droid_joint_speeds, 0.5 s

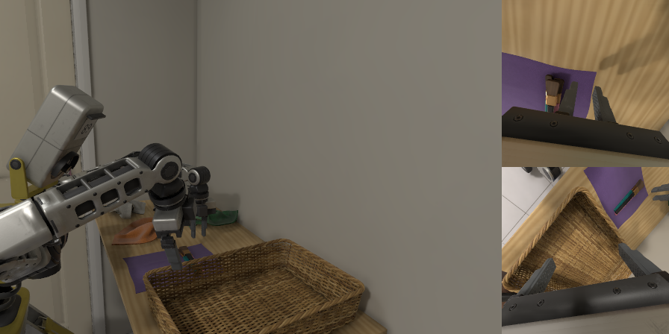R joints 20 115 6 104 -44 87 -136, 344 -361 220, 26 34 -90, 37 83 42, 110. L joints 107 13 -101 73 108 -88 -29, 503 40 52, 0 0 -100, 100 6 0, 27. Torso joints 277. Base. Camera 181 -1028 532, 43 88 -21, 90 -43 4

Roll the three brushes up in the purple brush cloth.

[0.73, -0.33, -0.70, 0.06, 0.07, -0.21, 0.19, 0.00, 0.00, 0.00, 0.00, 0.00, 0.00, 0.00, 0.00, 0.75, -0.001, 0.000, 0.000, 0.000]
